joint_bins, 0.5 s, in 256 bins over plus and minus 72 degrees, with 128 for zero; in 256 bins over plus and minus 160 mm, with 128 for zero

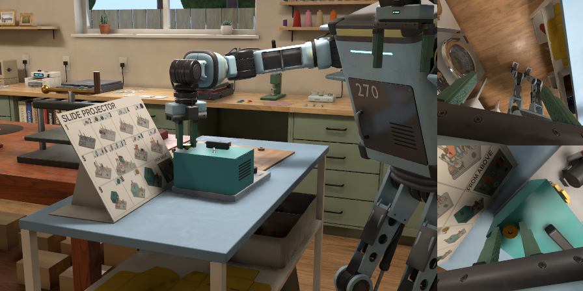R joints 99 33 -80 72 81 -91 -59, 597 -240 941, 0 1 -100, -99 -12 0, 32. L joints 143 68 -86 123 -59 111 -110, 333 313 1198, 0 0 -100, 15 -99 0, 110. Torso joints 459. Base. Camera 1175 1206 1282, -42 -88 -22, -90 43 0

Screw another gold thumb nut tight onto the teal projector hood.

130 128 123 128 131 131 29 74 127 128 128 128 128 128 128 255 129 128 128 128
